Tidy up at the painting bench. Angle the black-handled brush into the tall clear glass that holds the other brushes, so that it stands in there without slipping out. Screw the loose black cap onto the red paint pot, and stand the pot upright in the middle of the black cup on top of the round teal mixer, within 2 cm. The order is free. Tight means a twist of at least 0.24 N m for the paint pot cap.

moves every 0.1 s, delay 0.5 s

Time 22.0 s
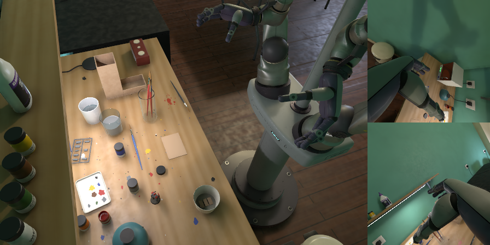C553 R526631451435523428424474560106t516488636i528615637m505616638r482616634 L567629348410532470456436563105t517512636i528385637m506384638r482384634

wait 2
Lr501510502
Lr504541499
Lr506569479
Lr505570459
Lr503544463
hold
Lr500505490
Lr500503491
hold
Rr501490502
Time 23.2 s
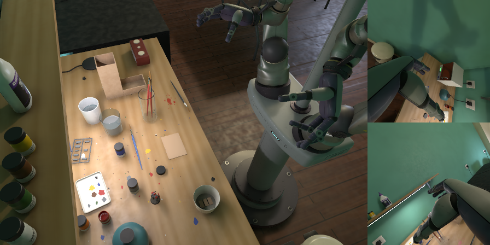C553 R526631451435523428424474560106t516488636i528615637m506616638r482616634 L567629349410532470456436563105t517512636i528385637m505384638r488450618

Rr504459498
Rr506431479
Rr505430459
Rr503457463
Rr501481473
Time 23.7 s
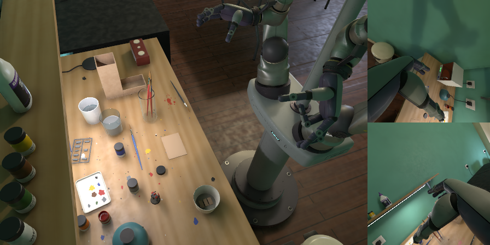C553 R526631451435523428424474560106t516488636i528615637m506616638r482616634 L567629349410532470456436563105t516512636i528385637m505384638r489469590

Rr500494487
Rr500497492
R498502497503500499500 L496502499500501498500
R496505492506501497500 L490504497499502495500
R492511484512501495500t500506501i499494501m500494500 L480509494498504491500t500494501i499506501m500506500
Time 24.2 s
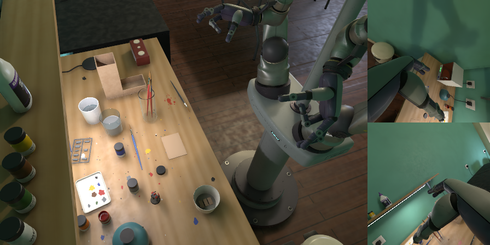C553 R526631451435523428424474560106t516488636i528615637m505616638r489537602 L567629348410532470456436563105t516512636i528385637m506384638r489469589

R487516475519501492500t500511501i499489501m500488500 L469513491498507487500t500489501i499511501m500512500
R482522467524501489500t500512501i499488500m500488500 L459518488498510484500t500488501i499513500m500512500
R479526460528501486500t500512500i499490500m500488500 L450522485497513482500t500488500i499510500m500512500
R477529456529499485500t500511500i499490500m500488500 L446524484497515482500t500489500i499510500m500512500
R476531456527497485500t500512500i499489500m500488500 L446524484497517484500t500488500i499511500m500512500
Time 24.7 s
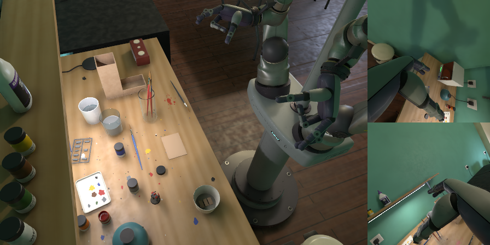C553 R525632449435527429424473559106t516488636i528615637m505616638r489531588 L565630348411535471455438564105t516512636i528385637m505384638r489469589

R476532456524495485500t500512500i499490500m500488500 L446525484497519486500t500488500i499510500m500512500
R475532455522493485500t500511500i499490500m500488500 L445526483497520488500t500489500i499510500m500506500
R475532455519491486500t500508500i500496500m500495500 L445526483496521490500t500497500i500504500m500505500
R476532457516489487500t500502500i500496500m500495500 L446526484495521492500t500498500i500505500m500504500
R475533457514488488500t500502500i500496500m500498500 L445525484494522493500t500501500i500501500m500501500
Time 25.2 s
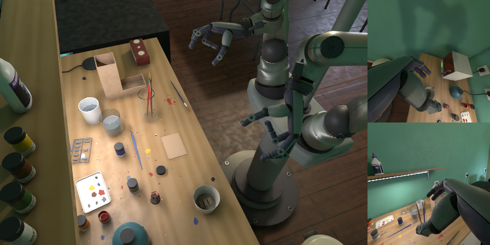C553 R516646432444568452418466546079t517504637i527599638m505599638r489531588 L542642342421559486453456576078t517496637i527401638m505401638r489469589

R475534456513486488500t500502499i500496499m500497499 L445526484493523495500t500491499i500506499m500504499r500501497
R476534457511485489500t501513498i499492499m500492498r500499496 L445526485492523497500t500498500i500501500m500501500r500501500
R475534457509484491500t500502500i500498500m500499500r500499500 L444526485491523498500t500494499i500504499m500504499r500500499
R475534457507483492500t500498500i500501500m500502500r500500501 L444526485489522499500t500502500i500498500m500500501r500500501
R476533457505483494500t499494501m500504501 L446526485488522500500i500499500
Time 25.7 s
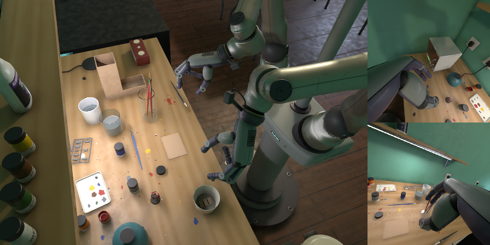C553 R504665409471594479405476522052t517518637i526587638m506585638r489531588 L513657334436576508476470592055t517484637i526413638m506413638r489469589

R477534458504484496500 L445527486486521501500m500499500r500500501
R479534460503485497500 L445527486485519502500
R482532467501488498500 L447527488486516504500
R486530473500491500500 L450527488487513505500
R491525482499495500500 L459527491490510504500
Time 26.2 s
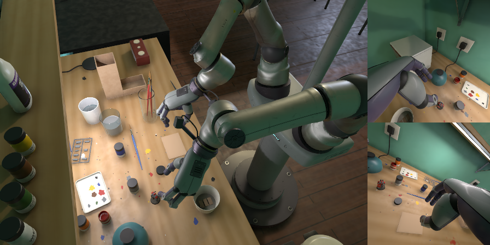C553 R492685386494600495401494491042t517523636i525582638m505581637r489530587 L484672326449583521515485598045t517479636i525417638m505417637r489470587

R495519491499498500500 L469526495493506504500
R498514496499499501500 L479524497495503503500
R499509498 L486521500
R500505500 L493514501
L496510501500500501500
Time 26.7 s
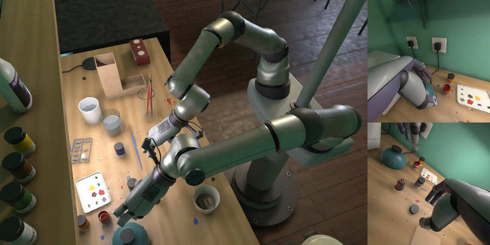C553 R482703367500600501406501467048t516519637i525584638m505583638r489531588 L456687318453587516546509588049t517481637i526415638m505416637r489470588

R501501500 L498505501
L499503501
hold
L500501500
hold
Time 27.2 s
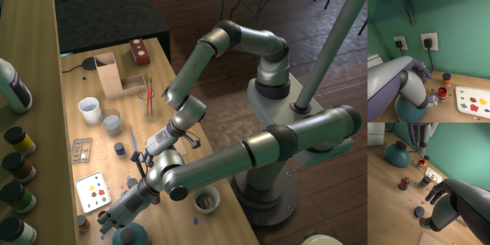C553 R480710364500600500406500465048t516519637i525584638m506583638r489531588 L446700317452587512552517584049t517481637i526415638m505416637r489470588

hold
R499501500
R499503499 L498503500
R498506498 L495506500500501501500
R497511497 L492511501500502502500
R496515496 L489513500500503502500
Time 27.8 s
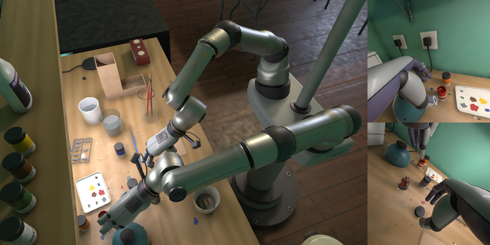C553 R481711364500600500406500465048t516519637i525584638m506583638r489531588 L446701317451586512552517584049t517481637i526415638m506416637r489470588

R496517496 L488518501500503501500
R497518498 L487521501500503502500
R498514499 L488520502
R500511499 L490519501
R500506500 L493514502
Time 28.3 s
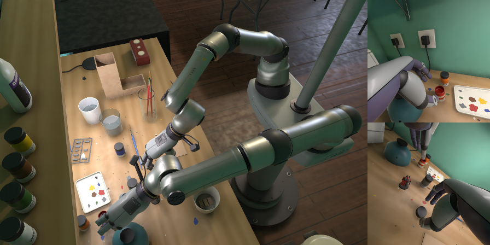C553 R480714363500600500406500465048t516519637i525584638m506583638r489531588 L443705317450585514553518583049t517481637i526415638m506416637r489470588

R500505500 L495512501
L496507501
Rm500501500 L497505500
Rt501502500
hold
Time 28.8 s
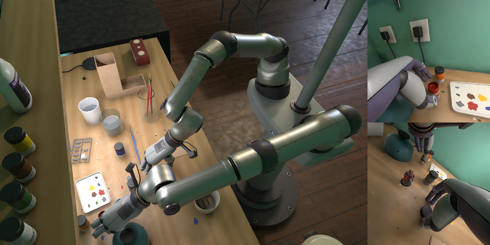C553 R478721362500600500406500465048t516519637i525584638m506583638r489531588 L437715318449585515556519581049t517481637i526415638m506416637r489470588

hold
R501502501t501504500i500498500m500498500 Lt500497500i500503500m500502500
R501500501t501505500i500496500m500496500 L500501501t500495500i500505500m500504500
R500499500t500505500i500496500 Lm500504500
Rt500505500i500496500m500496500 Lt500496500i500505500m500504500
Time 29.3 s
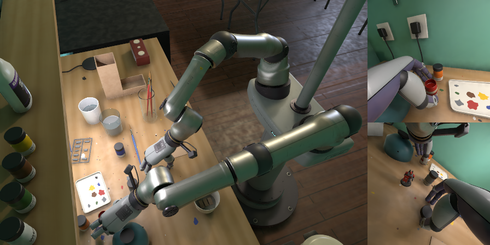C553 R478721362500600500406500465048t516519637i525584638m505583637r489531588 L436718318449585515555519581049t517481637i526415638m506416637r489470588

Rt500504500i500496500m500496500 Lt500496500i500505500m500504500
Rt500504500i500496500m500496500 Li500505500m500504500
Rt500504500i500496500m500496500 Lt500497500i500505500m500504500
Rt500504500i500496500m500496500 Lt500496500i500505500m500504500
Rt500504500i500496500m500496500 Li500505500m500504500
Rt500499500i500496500m500501500 Lt500499500i500502500m500504500
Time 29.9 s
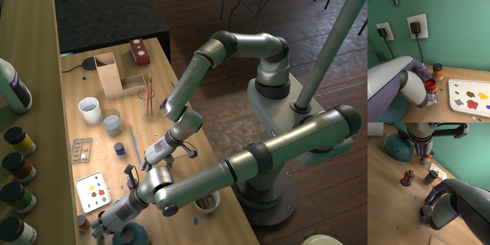C553 R478721362500600500406500465038t517524637i525579638m505578637r489531588 L436718319449585515555519581039t517476637i525421638m506420637r489470588

Ri500496500 Lt500501500i500500499m500504500
Rt500506498i500499499m500497499r500500499 Lm500504501
Rt501519495i500494498m500491497r500499496 Lt500499500i500501500m500499500
Rt501521495i500494498m500490497r500498495 Lt501487497i499507499m500504498r500500498
Rt501521495i499491498m500490497r500499495 Lt502475493i499513497m500509495r500502495
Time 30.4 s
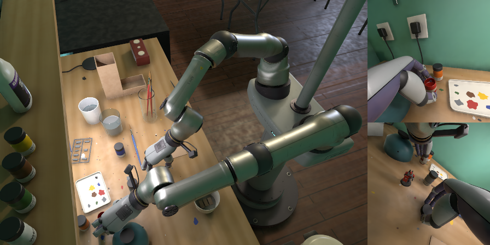C553 R478721362500600500406500465029t517528637i524573638m506574638r489531588 L436718319449584515555519581029t517473637i524427638m505427637r489470588

Rt501521494i499490497m500489496r500499495 Lt503468489i499517495m500515493
R500499500i499489497m500488496r500499495 L500499500r500501495
R500497500m500488495r500499495 L500497500i499517494r500501495
R500494500t502522493i499489497r500499495 L500492500t502471490r500501495
R500490500m500487495r500499495 L501488500r500501495
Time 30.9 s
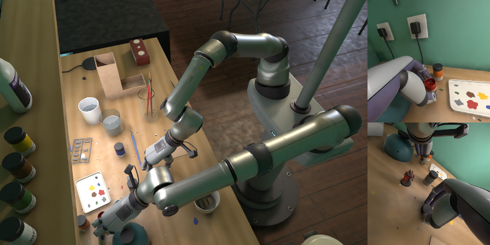C553 R478721362500600500406500465026t517531636i524572637m505573637r489529584 L436718319449585515555519581026t517472637i524428638m506429637r489470587

R500487500t502523493i499488497r500499495 L502485501r500501495
R500486500r500500495 L502484501i499516495r500501495
R500487500t501524492i499488496r500500496 L502484501t503470490r500501495
R500488500 L502487501
R500491500 L502490500m500513495r500499497
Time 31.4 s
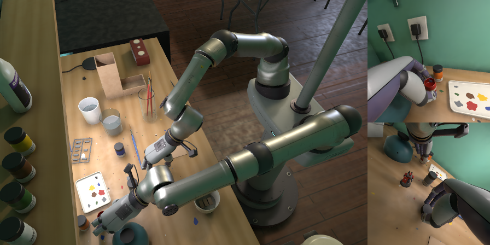C553 R479719362500600500406500465025t517531637i524572638m506573638r489528577 L436716319449584515555519581024t517471636i524429638m505430637r489472579

R500495500 L501494500
R500498500
L500498500
R500499500
hold
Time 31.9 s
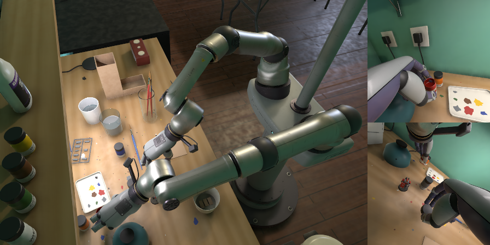C553 R478712362500600500406500465025t517531637i524571637m505573638r489528571 L437708319449584515555519581024t517470636i524429638m506430637r489473572

hold
hold
R503499506 L503497505500501500500
R507498512 L507494511500502500500
R511495521500499500500 L513488519500503500500
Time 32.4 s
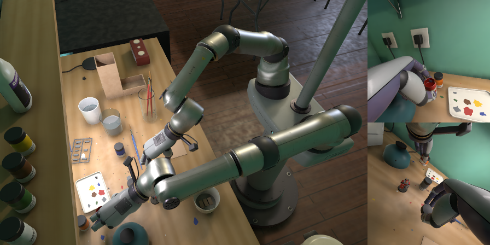C553 R478711362500600500406500465025t517531637i524572637m505573638r489528571 L437707319449584515555519581024t517470636i524429638m505430637r489472571

R516493529 L518486527500504500500
R520490538500499500500t502526491i499487496m500486494 L523481535500505500500
R523490543501498499500t502527491m500485494 L526483539500505499500t503468489i499518495m500516494r500500499
R524489546501498499500t502529489i499486495m500484493 L528485543500506499500
R524490546 L529491544500506499500
R524490546500498500500 L530495544500506499500i498519494m500517493
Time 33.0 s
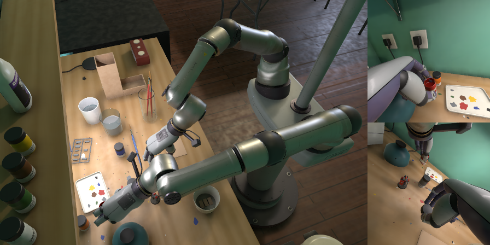C553 R481710367500600500407500464025t517531637i524572637m506573638r489528571 L440704323449584517557519580024t517470636i524429638m505430637r489472571

R522490547 L530498546500506499500
R515492548501499499500 L530500546500506499500
R508494549501498499500 L530501546500506499500t503466488
R500496550 L530502546500506499500
R494497550501499499500 L530502546500506499500
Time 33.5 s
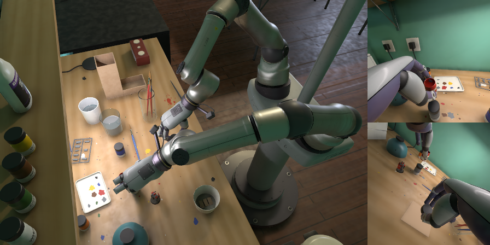C553 R493704390500600500408499462025t517531636i524571637m506573637r489528571 L454696345450584521565520573024t517470637i524429639m506430638r489472570

R490499548501499499500 L530502546500506499500
R490499543 L529501544500506499500
R490499538500499500500 L529502545500506499500
R492500529 L528505543500505500500
R495500520 L527510543500505500500
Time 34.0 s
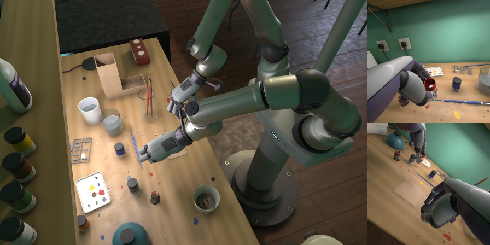C553 R499700416499600499409499458024t517531636i524572637m505573637r489528571 L470695369453584527573520565024t517471637i524430639m506431638r489472570

R497499512 L526514541500505500500
R498500507 L526520539500505499500
R499500504 L524525538500504499500
L520527532500502500500
L516527525500502500500
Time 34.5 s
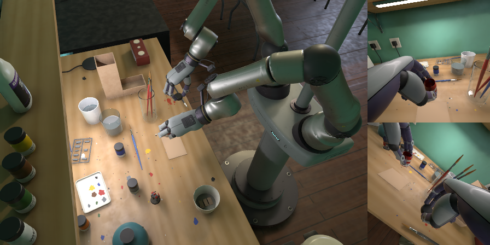C553 R494700438500600500410500457024t517531636i524572637m506573637r489528571 L486696394457584532580519557024t517471637i524430639m505431638r489472570

L510525516
L506521509
L503515503
L500510501
L500506500
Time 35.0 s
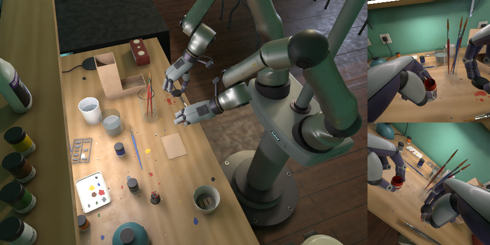C553 R493700442500600500410500457024t517531636i524572637m505573637r489528571 L500707415460585535584519551024t517471637i524430639m506431638r489472570

L500503500
L500503500
hold
hold
Lt502470490i499517494m500514493r500500502
